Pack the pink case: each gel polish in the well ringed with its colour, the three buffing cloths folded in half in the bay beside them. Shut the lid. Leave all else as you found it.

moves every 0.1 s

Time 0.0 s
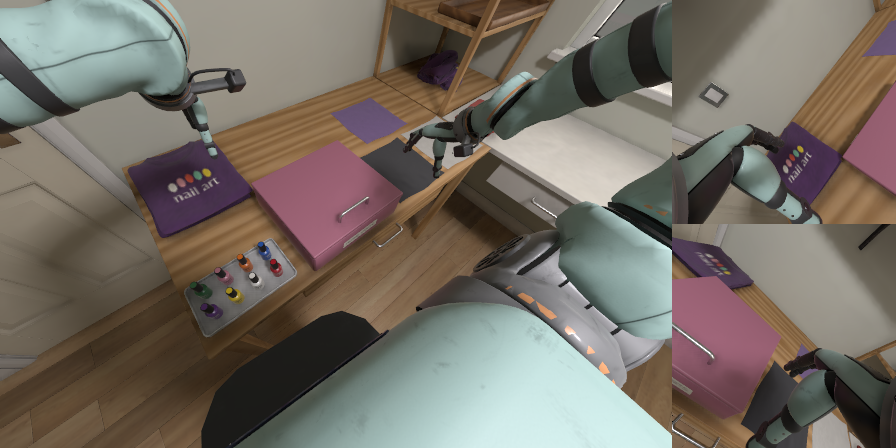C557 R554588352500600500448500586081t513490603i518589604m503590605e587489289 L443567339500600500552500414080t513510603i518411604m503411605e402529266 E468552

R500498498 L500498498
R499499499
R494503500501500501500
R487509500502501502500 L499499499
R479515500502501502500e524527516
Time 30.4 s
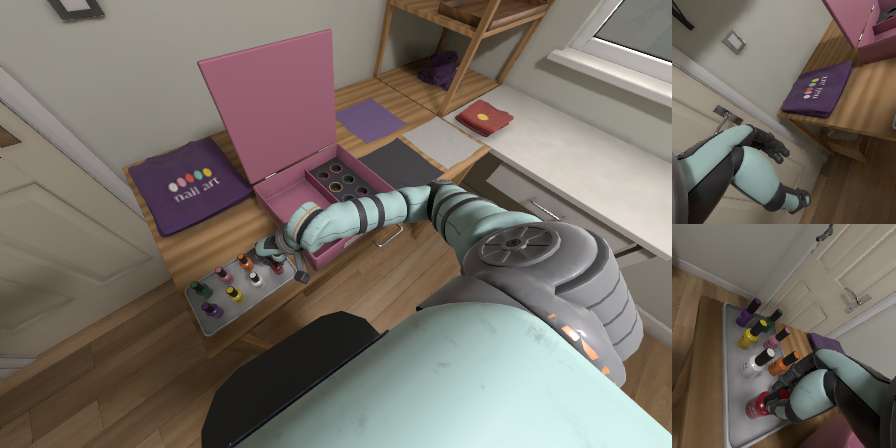C557 R468628305500600500402500519010t512527605i517549606m503550605e560591325 L370586269500600500527500404046t513491605i517431606m504432606e376545173 E468552

R501478499t503517494m501496498
R501470499
R501462500
R501457501t503519494i500485495m500495498
R504459510
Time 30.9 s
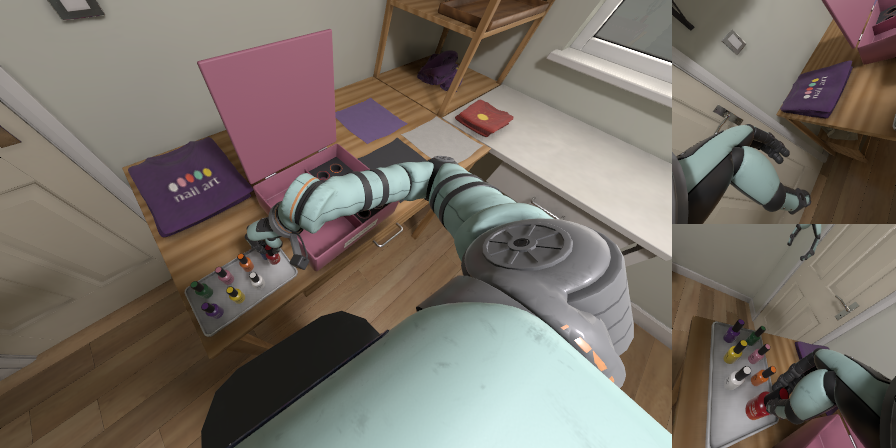C557 R468610305500600500402500519010t512527605i519549606m503550605e557582332 L370586269500600500527500404046t513491605i517431606m504432606e376545173 E468552

R508464520
R512477531499501500500
R515490539500502500500
R516497542500502500500
R515499543500502500500
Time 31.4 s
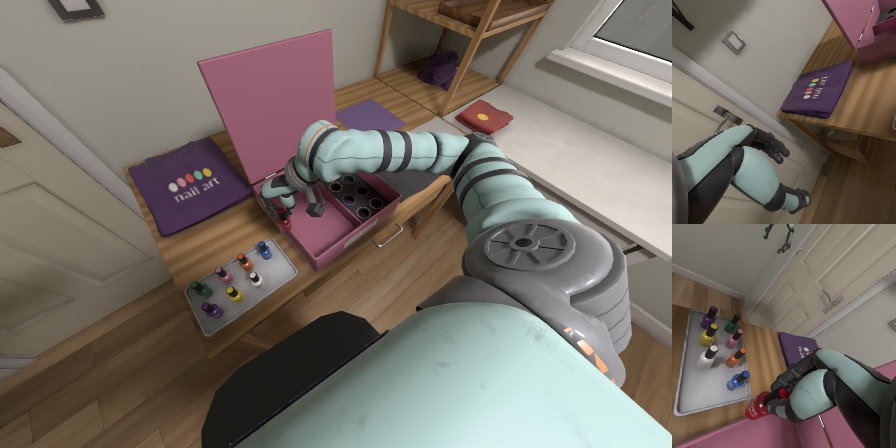C557 R475602325500600499402500521009t511527605i520548607m503550605e568570334 L370586269500600500527500404046t513491605i517431606m504432606e376545173 E468552

R515499543501502500500t505519493i497486494
R515499543501502500500e517496495
R515499543500502500500
R515498542
R515499542501502500500
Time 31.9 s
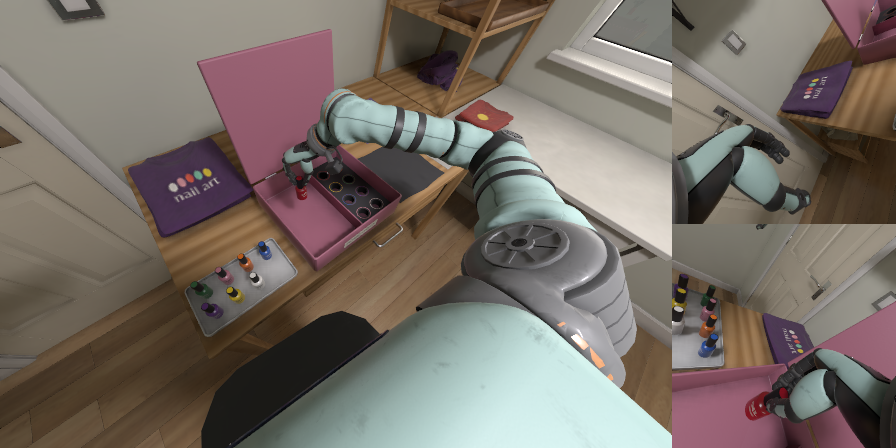C557 R483602349500600499403500524010t513527605i518549607m503550605e577566332 L370586269500600500527500404046t513491605i517431606m504432606e376545173 E468552

R515499542
R515498542501502500500
R515498542
R515498542500502500500
R514500542500502500500
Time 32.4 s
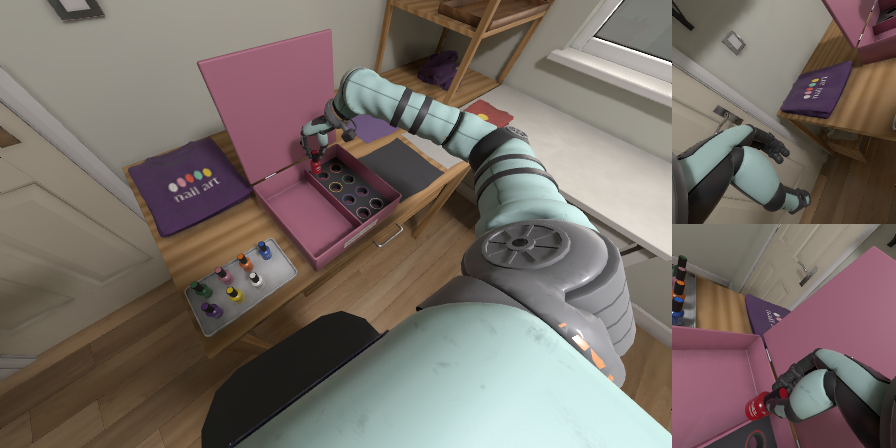C557 R491602373500600499404500527010t513527605i518549607m503549605e577564332 L370586269500600500527500404046t513491605i517431606m504432606e376545173 E468552

R514506540501502500500
R513512537
R509521526501501500500
R506527514
R503527506t502518494i499484494
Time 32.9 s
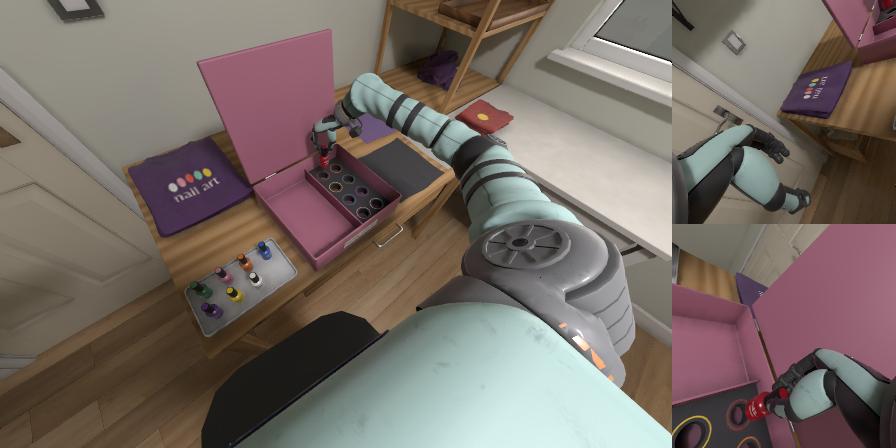C557 R496613388500600499404500529010t513527605i518549607m503549605e572569333 L370586269500600500527500404046t513491605i517431606m504432606e376545172 E468552

R501522501
R501517498
R500512498
R500506499
hold
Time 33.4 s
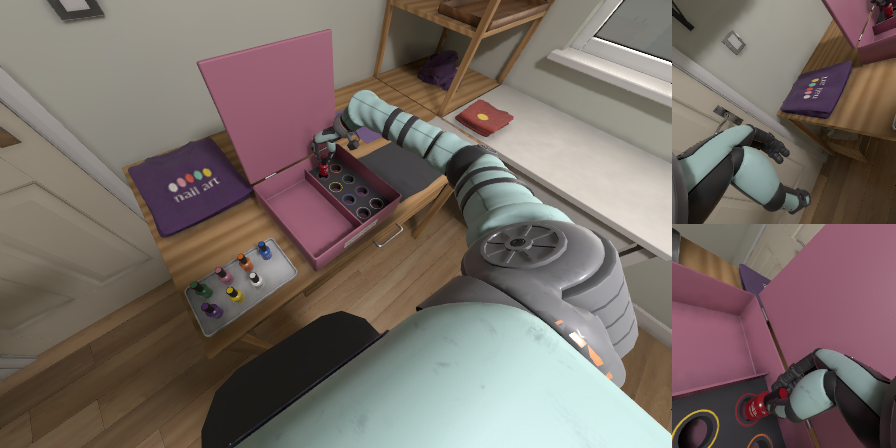C557 R496620388500600500404500529009t512527605i519549607m503549605e570574332 L370586269500600500527500404046t513491605i517431606m504432606e376545173 E468552

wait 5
R500498499
hold
hold
R501500499497500502500
R501502500495500504500
R501504501
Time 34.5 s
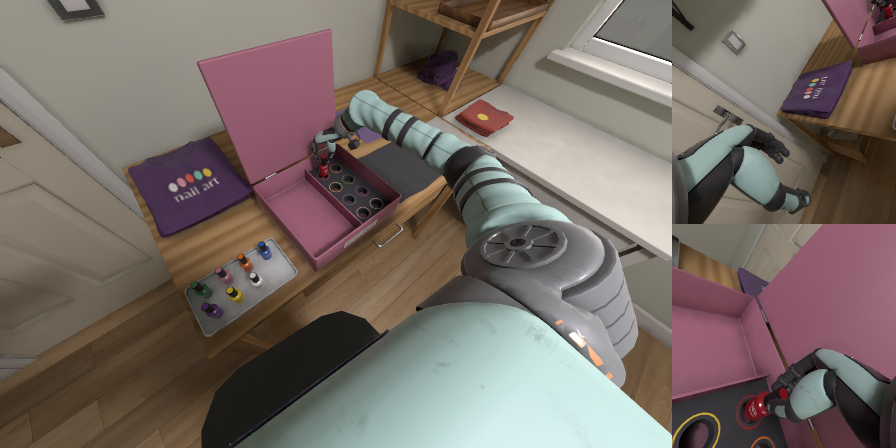C557 R496621388497600496404498529009t512527605i519549607m503549605e570575332 L370586269500600500527500404046t513491605i517431606m504432606e376545173 E468552

R501506500t504519493
R501508499
R501509499
R501510499
R501510499
